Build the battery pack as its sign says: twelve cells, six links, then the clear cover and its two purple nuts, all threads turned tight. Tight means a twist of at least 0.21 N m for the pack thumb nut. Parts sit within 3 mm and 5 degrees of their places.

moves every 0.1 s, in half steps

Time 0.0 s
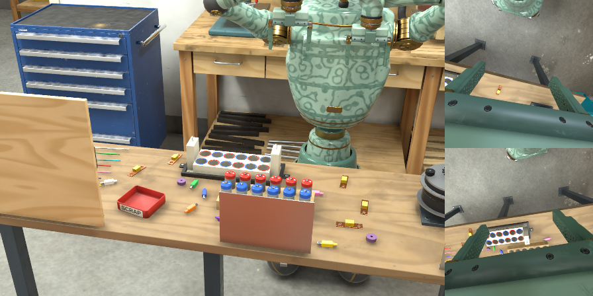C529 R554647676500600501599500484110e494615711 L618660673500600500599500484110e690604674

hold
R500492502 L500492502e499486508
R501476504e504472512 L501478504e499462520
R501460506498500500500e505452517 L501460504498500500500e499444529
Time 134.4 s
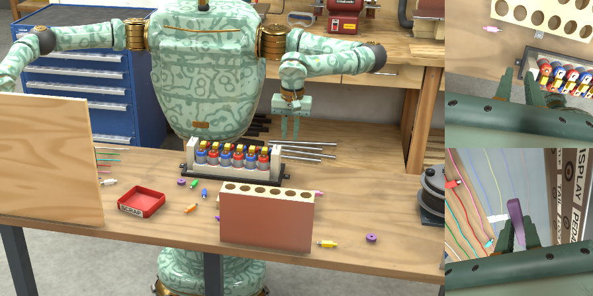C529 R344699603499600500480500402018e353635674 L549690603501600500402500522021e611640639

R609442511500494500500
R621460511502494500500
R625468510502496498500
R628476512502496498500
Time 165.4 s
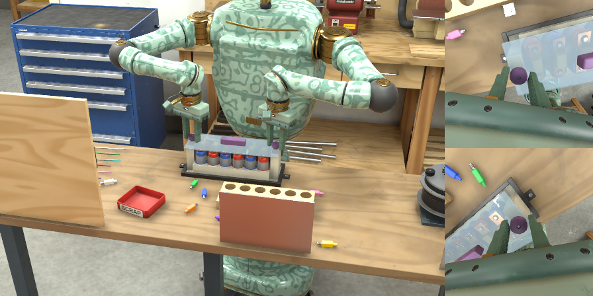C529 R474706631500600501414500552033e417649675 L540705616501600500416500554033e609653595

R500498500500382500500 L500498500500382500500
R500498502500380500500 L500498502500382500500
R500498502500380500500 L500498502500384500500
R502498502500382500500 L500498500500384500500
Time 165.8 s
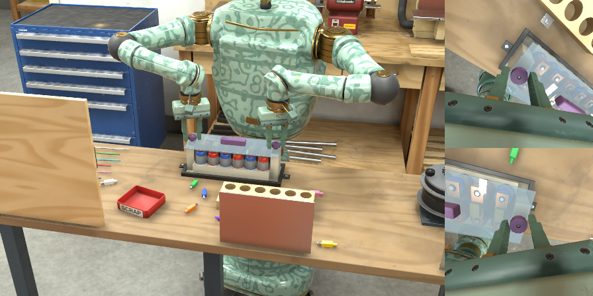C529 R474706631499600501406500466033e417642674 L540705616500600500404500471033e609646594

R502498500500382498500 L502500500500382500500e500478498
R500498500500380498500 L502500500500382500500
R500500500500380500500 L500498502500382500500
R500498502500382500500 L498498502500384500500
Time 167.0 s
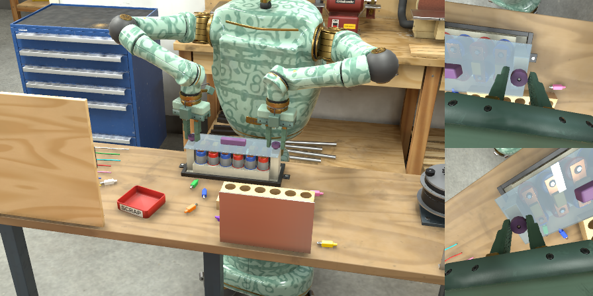C529 R474705631500600500587501451025e420627673 L540705616501600500597499476033e606630594

R500500500500572500500 L502498500500456500500
R500500500500608500500 L500498500500514500500
R500500500500618500500 L500500502500572500500
R500500500500620500500 L500500502500606500500
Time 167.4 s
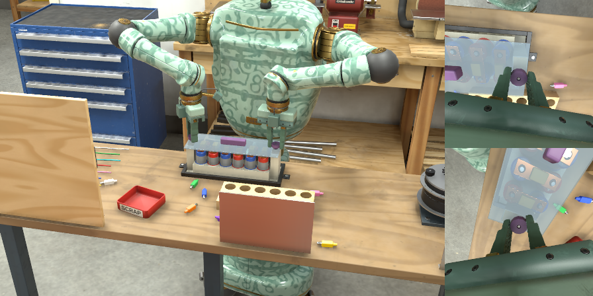C529 R474705631500600501528501404025e419631673 L540705616501600500589499454027e606630594

R500500502500620500500 L500500502500616500500
R500500502500620500500 L500500502500618500500
R500500502500618500500 L500500502500618500500e508532499
R500500502500618500500 L500500502500618500500
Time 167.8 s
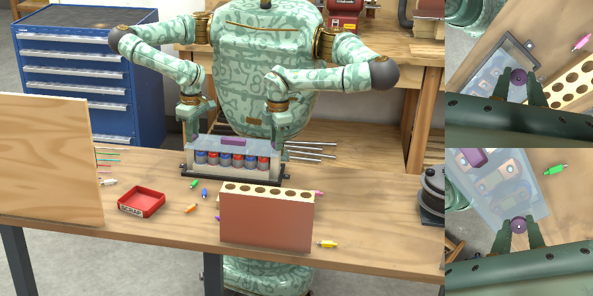C529 R474706631500600501444500417025e418636674 L540705616501600500522500402027e607636594

R500500502500620500500 L498500502500618500500
R500500502500620500500 L498500502500618500500
R500500502500620500500 L498500502500618500500
R500500502500618500500e497538505 L499500504500618500500
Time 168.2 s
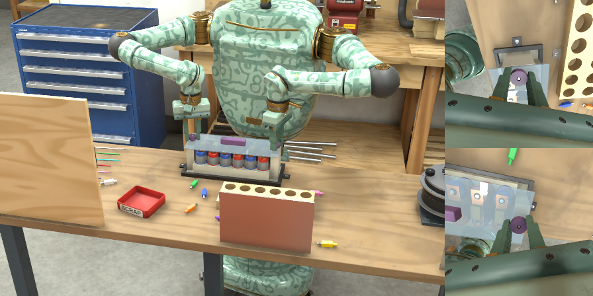C529 R474706631500600501400500492025e417641674 L540705615501600499439500421027e608641594

R500500502500618500500 L499500504502616500500
R500500502500620500500 L501500504502616500500
R500500502500620500500 L501500504500618500500
R500500502500618500500 L501500504500618500500
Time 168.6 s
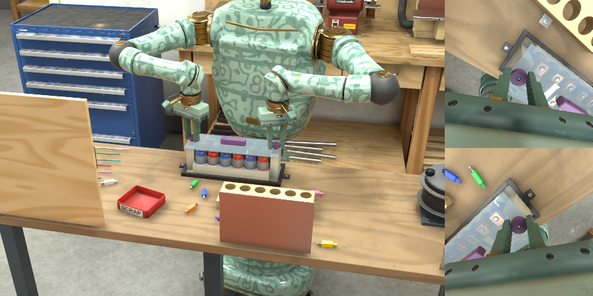C529 R474706631500600501430499572025e417649675 L540705615501600499400501495027e608647594

R500500502500618500500 L501500504500618500500e503534504
R500500502500620500500 L501500504502618500500
R500500502500620500500 L501500504502618500500
R500500502500618500500 L503500504500618500500
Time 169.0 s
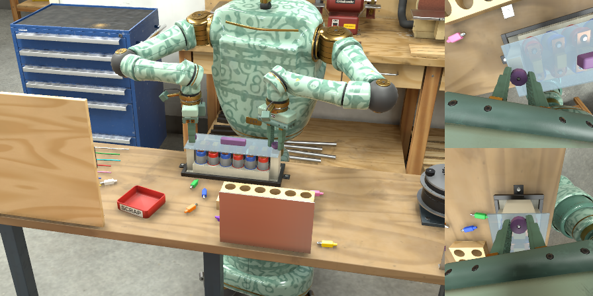C529 R474706631500600501511499599025e418656676 L540705615501600500432501573027e609653595

R500502502500618502500 L503500504500618500500
R500502502500594502500 L503500504500618500500
R500502502500546500500 L503500504500616500500e499534508
R500502502500512500500 L503500504500616500500
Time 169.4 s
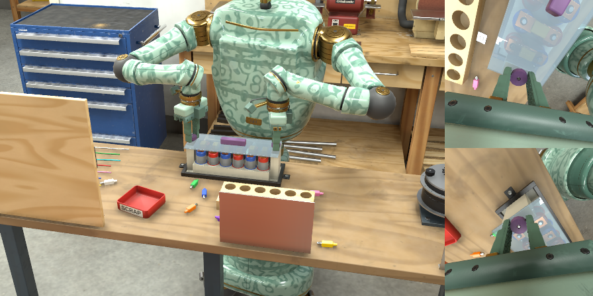C529 R474706631500600501560500580025e419661676 L540705616500600500512500599027e608659596

L502500502500618500500
L502500502500592500500
L502500502500546500500
hold
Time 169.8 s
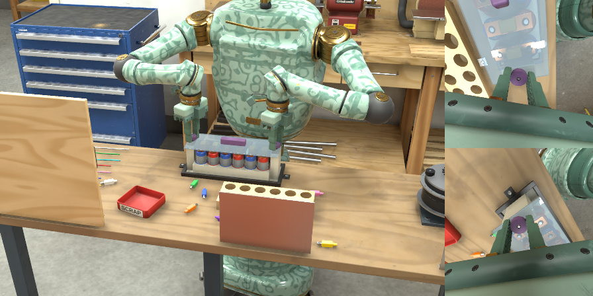C529 R474706631500600501561500580025e419661676 L540705616500600500561500579027e608664597

hold
R500500502500498500510 L502500502500498500510
R500500502500498500508 L502500502500498500506
hold
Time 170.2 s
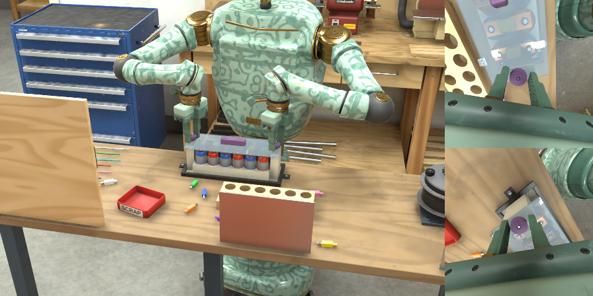C529 R474706631500600501560500580033e419661676 L540705616500600500561500580033e608664597

L502498500
R500500500500492500500 L500498500500492500500
R500500500500450500500 L500498500500452500500
R500500500500406500500 L500500500500408500500e499480494
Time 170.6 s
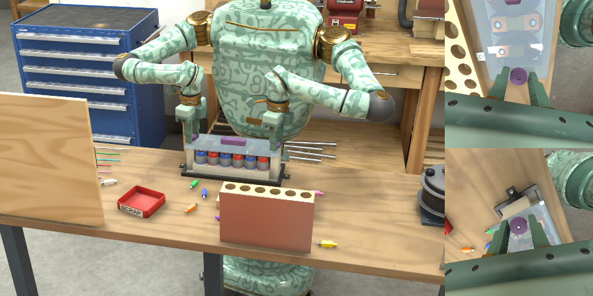C529 R474706631500600501539499592033e419660676 L540705616500600500540500592033e609662597

R500498500500386500500 L500500502500386500500
R500498500500382500500 L500498502500384500500
R500498502500382500500 L500498500500384500500
R502498502500380500500 L500500500500382500500
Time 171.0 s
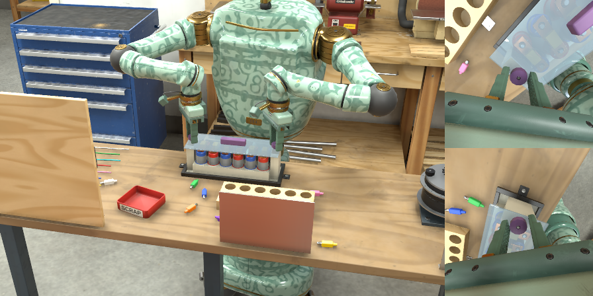C529 R474706631499600501454499589033e417653675 L540705616500600500456500590033e609656595

R502498500500380498500 L500500500500382500500
R500498500500382498500 L500498502500384500500e499478496
R500498500500382500500 L500498502500382500500
R500498502500382500500 L500498502500382500500
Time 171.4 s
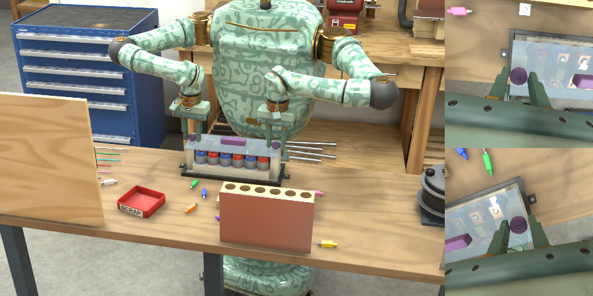C529 R474706631500600501402499521033e417646675 L540705616500600500403501524033e609651594

R500498502500382500500 L502498500500382500500
R500500500500380500500 L500500500500384500500
R502500500500380500500 L500500502500384500500
R500498500500382498500 L500498502500382500500
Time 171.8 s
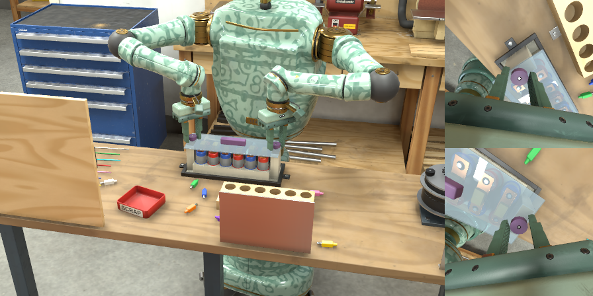C529 R475706631499600501422500437033e418639674 L540705616501600500419500441033e608645594

R500498502500382498500 L500498500500382500500
R500498502500382500500 L500498500500384500500e498484500
R500498502500380500500 L500498500500384500500
R500498500500380500500 L500500502500382500500
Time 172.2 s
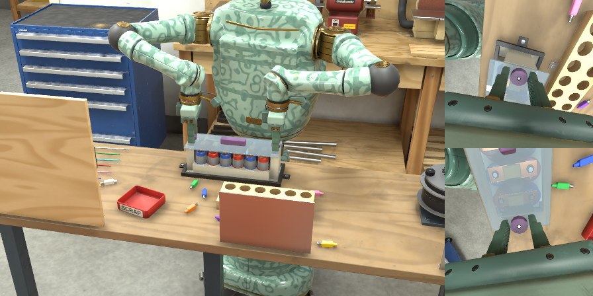C529 R474706631500600501499501400033e418633674 L540705616501600500493500400033e608640594

R500500500500382500500 L500500502500382500500
R500500500500382500500 L500498502500384500500
R502500502500382500500 L500498500500384500500
R502498502500388500467 L500500500500382500500
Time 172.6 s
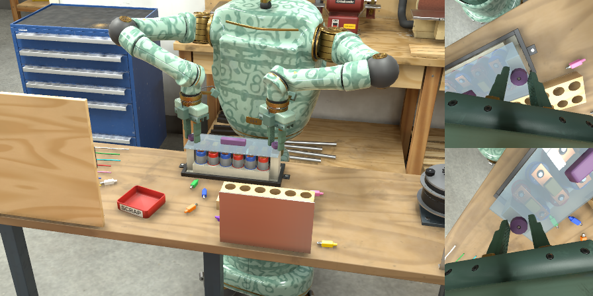C529 R475706631500600501576501435033e420628673 L540705616501600500572499430033e606634594

R500498500500430500500 L500500502500382500500
R500498500500482500500 L500498502500392500467
R500498500500546500500 L500498502500432500500
R500498500500594500500 L500498500500482502500
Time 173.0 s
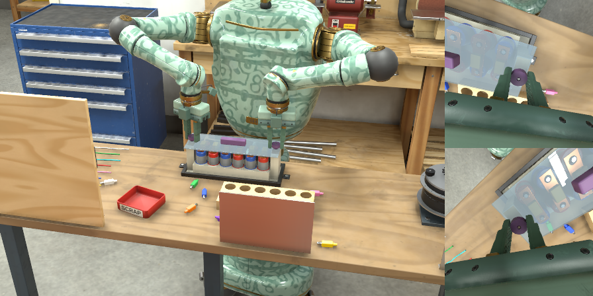C529 R474706631500600501574501432025e420628673 L540705616501600500599499485026e605629594

R500498500500616500500 L500498500500544502500
R500498500500618500500 L500500500500592500500
R500498500500618500500 L500500500500614500500
R498498502500620500500 L500500500500618500500
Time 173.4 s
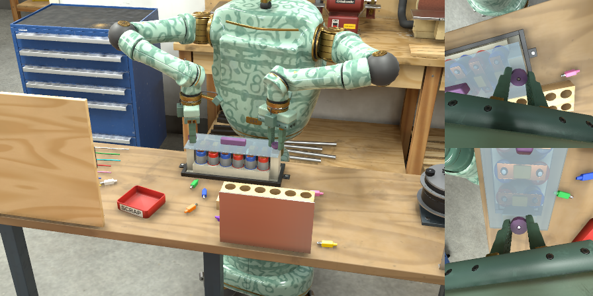C529 R475706631500600501495501400025e419632673 L540705616501600500569500428025e606632594

R498498502500620500500 L500500500500618500500e508532499
R498498502500620500500e493532505 L500500500500618500500
R498498502500618500500 L500500502500616500500
R498498502500618500500 L498500502500616500500
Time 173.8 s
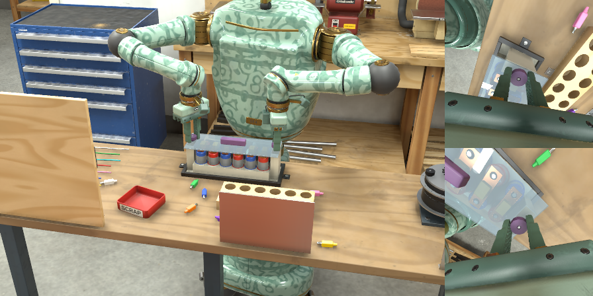C529 R475706631500600501420500440025e418639674 L540705616501600500490500401025e607639593

R498498502500620500500 L498500502500618500500
R499500504500620500500 L498500502500618500500
R501500504500620500500 L498500502500618500500
R501500504500620500500 L501500504500618500500
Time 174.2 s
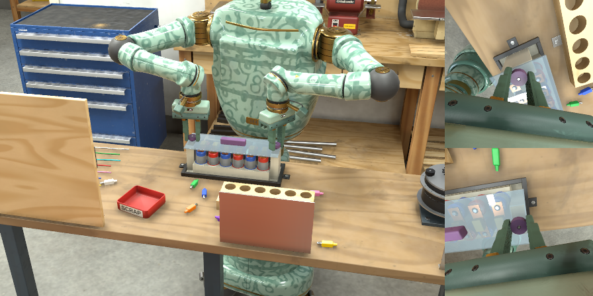C529 R474706631500600500403500525025e417645675 L540705615501600500417501444025e608644594

R501500504500618500500 L501500504500618500500
R501500504500618500500 L501500504500618500500
R501500504500620500500 L501500504502618500500
R501500504500620500500 L501500504502618500500
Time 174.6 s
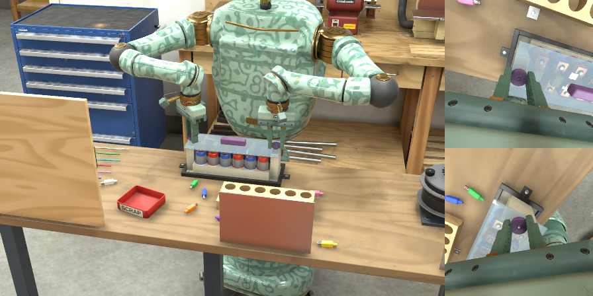C529 R474706631500600500458500591025e417651675 L540705615501600500404501528025e608649594

R500500502502618500500 L501500504500618500500e503534506
R500500502502618500500 L503500504500616500500
R500500502500620500500 L503500504500616500500
R500500502500612500500 L503500504500618500500
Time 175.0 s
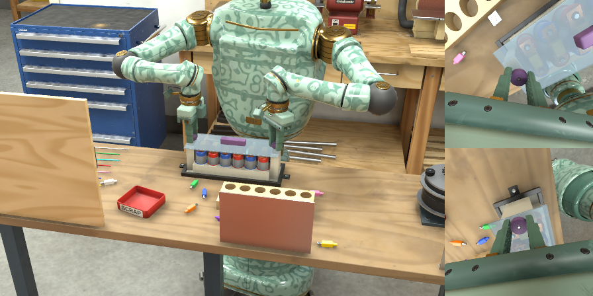C529 R474706631500600501542499591025e418658676 L540705616500600499459501591025e609655595

R500500502500570500500 L503500504502618500500
L503500504500618500500
R500500502500504500500 L502500502500618500500e499536508
L502500502500610500500
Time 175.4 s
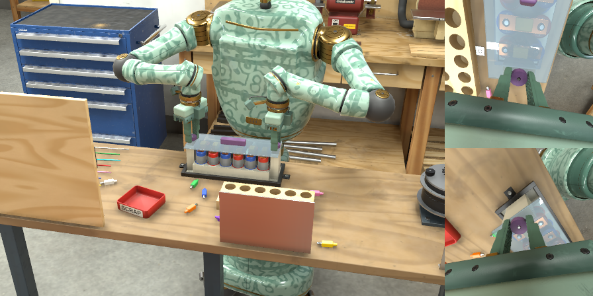C529 R474706631500600501560499580025e419661676 L540706616500600500543500590025e608661597

L502500502500570500500
hold
L502500502500504498500
hold
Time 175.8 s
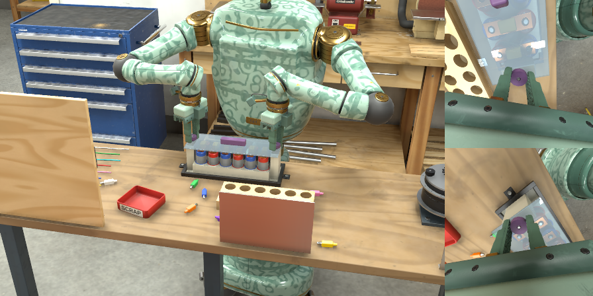C529 R474706631500600501560499580025e419661676 L540706616500600500561500579025e608664597

hold
R500500500500500500510 L502500502500498500510
R500500500500500500508 L502500502500498500508
hold
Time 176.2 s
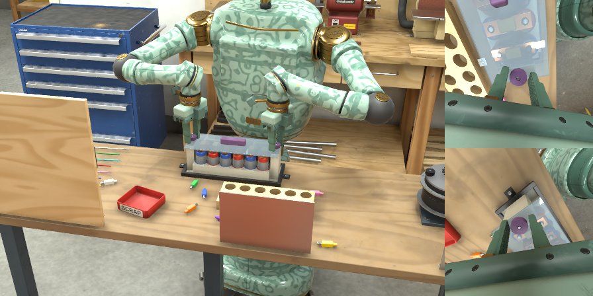C529 R474706631500600501560499580033e419661676 L540706616500600500561500580033e608664597

L502498500
R500498502500492500500 L500498500500492500500
R500498502500450500500 L500498500500452500500
R500498500500406500500 L500500500500408500500
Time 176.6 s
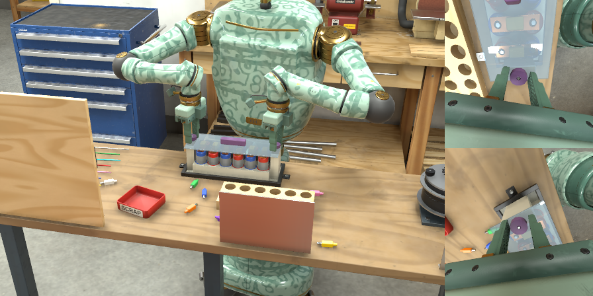C529 R474706631500600501539499592033e419660676 L540705616500600500540500592033e608662597

R502500500500386500500 L500500502500386500500
R502500500500382500500 L500500502500384500500e501476494
R500498502500380500500 L500498502500384500500
R500498502500380500500 L500498502500382500500
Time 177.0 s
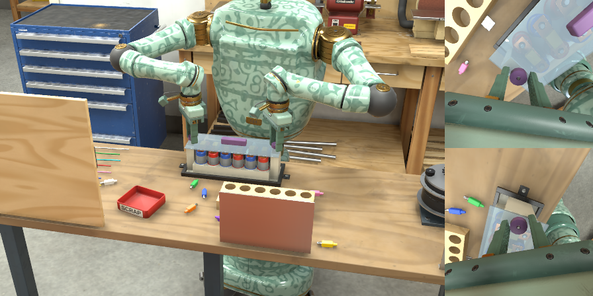C529 R474706631500600501454499589033e417652675 L540706616501600500456501590033e609657595

R502498502500382500500 L500498500500382500500
R502498500500382498500 L500500500500382500500
R500498500500382498500 L502500500500384500500
R500498500500380500500 L500498502500384500500
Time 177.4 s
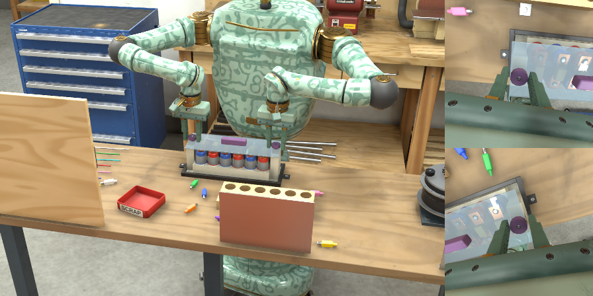C529 R474706631500600501402500521033e417645675 L540706616501600500403501524033e609650594

R500498502500380500500 L500498502500384500500e500480498
R500498500500382498500 L500498502500382500500
R500500500500382498500 L500500500500382500500
R500500500500382500500 L500500500500384500500
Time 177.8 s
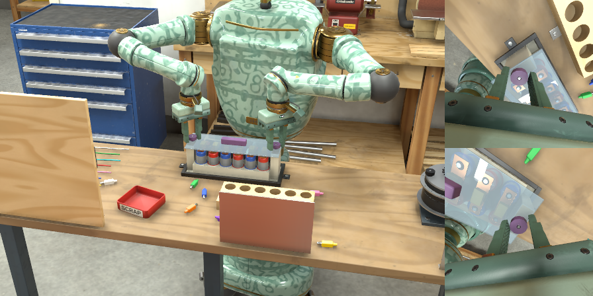C529 R474706631500600501415501447033e418639674 L540706616501600500413500450033e608645594

R502498502500382500500 L500498500500384500500
R502498502500380500500 L502498502500382500500
R500498500500380498500 L502498502500382500500
R500500500500382498500 L500500502500384500500
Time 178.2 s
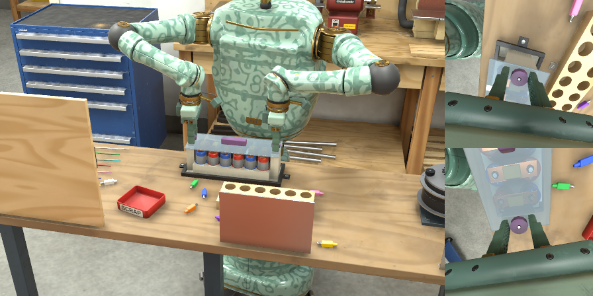C529 R474706631500600501498501400033e419633673 L540705616500600500493500400033e608639594

R500500500500382500500 L500500500500384500500
R500498502500382500500 L500498500500382500500
R500498502500382500500 L500498500500382500500e494482501
R500498502500388500467 L500498502500384500500
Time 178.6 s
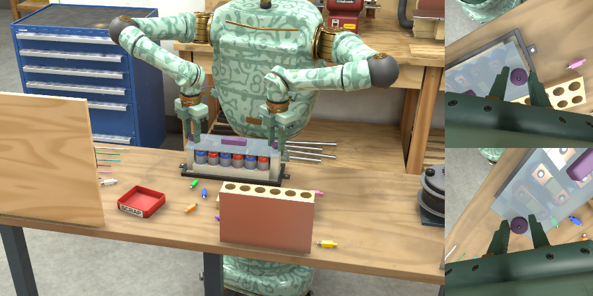C529 R474706631500600501576501435033e420628673 L540705616501600500571499430033e606634594

R500498500500430500500 L500500502500384500500
R502500500500482500500 L500500502500390500467
R500500500500542500500 L500498500500430500500
R500500500500590500500 L500498500500482500500
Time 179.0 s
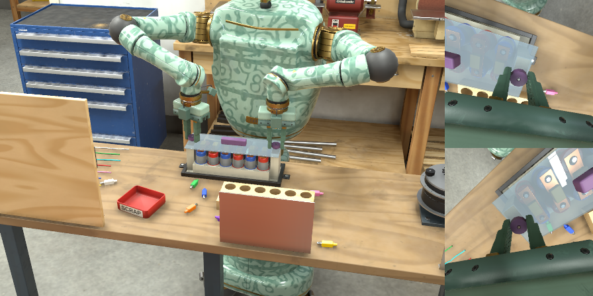C529 R474706631500600501580501441025e420627673 L540706616501600500599499484027e605630594

R500500500500612500500e489528506 L500498500500542500500
R500500500500614500500 L500498500500590500500
R500500500500614500500 L500498500500610500500
R500500500500614500500 L500498500500612500500
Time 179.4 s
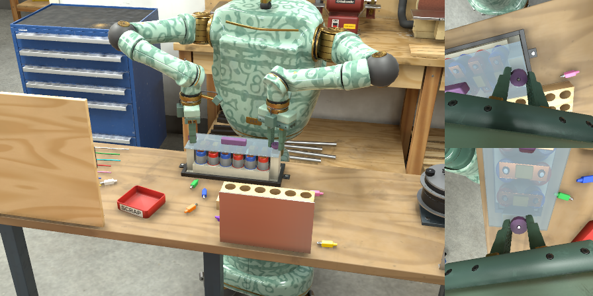C529 R474706631500600501499501400025e419633673 L540706616501600500571499429027e606633594

R500500500500614500500 L500498500500612500500
R500500502500614500500 L500498500500612500500
R500500502500614500500 L498498502500612500500
R500500502500614500500 L498498502502614500500
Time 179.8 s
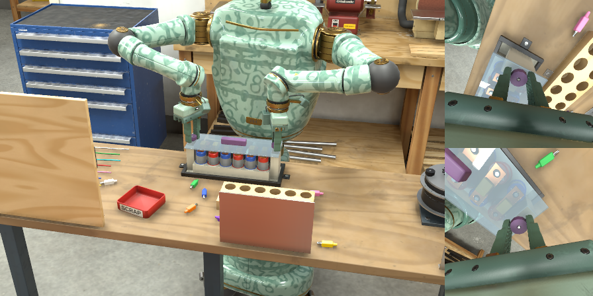C529 R474706631500600501432500427025e418638674 L540706616501600499506499400027e607638593

R500500502500614500500 L498498502502614500500
R500500502500614500500 L498498502500612500500
R500500502500614500500 L498498502500612500500e504532501
R500500502500614500500 L499498504500614500500
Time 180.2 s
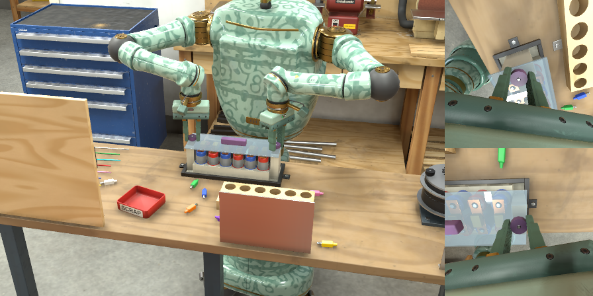C529 R474706631500600501401500512025e417643675 L540706615501600499423500437027e608643594

R500500502500614500500 L499498504500612500500
R500500502500616500500 L501498504502612500500
R500500502500616500500 L501498504502614500500
R500500502500616500500 L501498504500612500500
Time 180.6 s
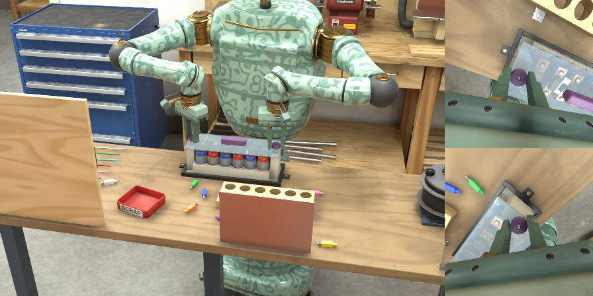C529 R474706631500600501443499582028e417649675 L540706615501600500401501515028e609649594

R500500502500616500500 L501498504500614500500
R500500502500608500500 L500498502500614500500
R500500502500568500500 L500498502500612500500
R500500502500526500500 L500498502500612500500
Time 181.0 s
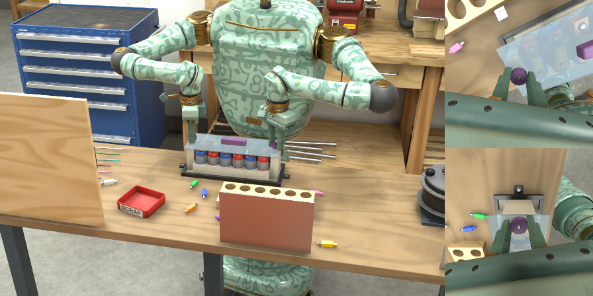C529 R474706631500600500500500600027e418655676 L540705616500600500444501583028e609654595

L500500502500614500500e499532506
L500500502500608500500
L500500502500568500500
hold
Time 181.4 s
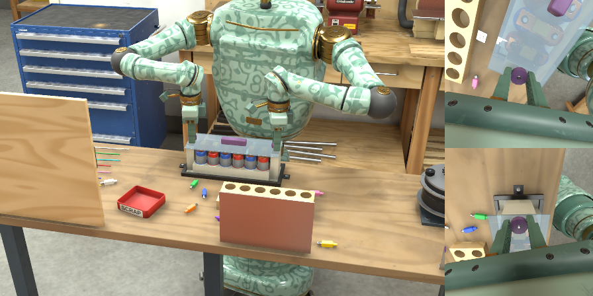C529 R474706631500600500501500600027e418655676 L540705616500600500501500600026e609659596

L498500502500504500500
hold
R500500502500508500500 L500500502500508500500
R500500502500544500500 L500500502500544500500
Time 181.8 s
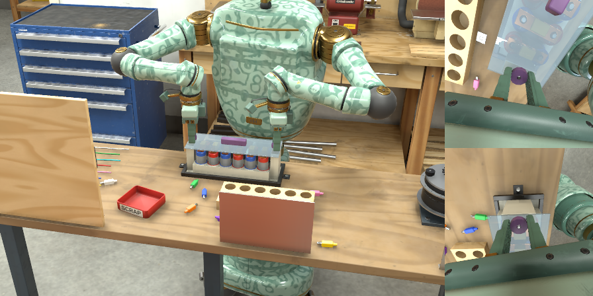C529 R474706631500600500507500600027e418655676 L540705616500600500507500600026e609659596

R500500502500576500500 L500500502500576500500
R500500502500558500500 L498500502500560500500
hold
hold
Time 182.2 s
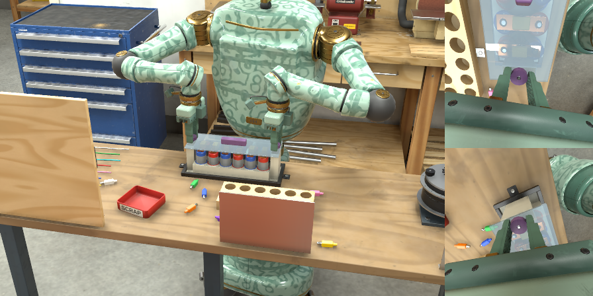C529 R474706631500600500539500592025e418658676 L540705616500600500539500592027e609661597

hold
R500500502502500500515 L500500502500502500513
hold
hold
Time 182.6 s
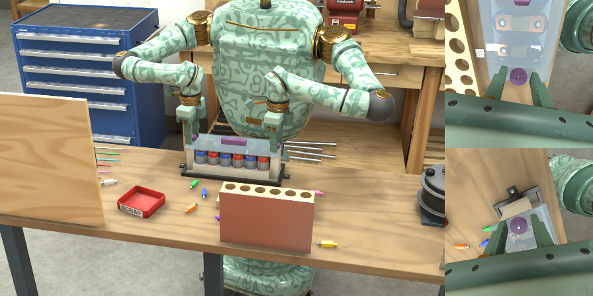C529 R474706631500600501539499592040e418658676 L540706616500600500540500592040e609661597

R500498500
R500486500 L500486500
R500464500 L500464502
R498444502 L504444501
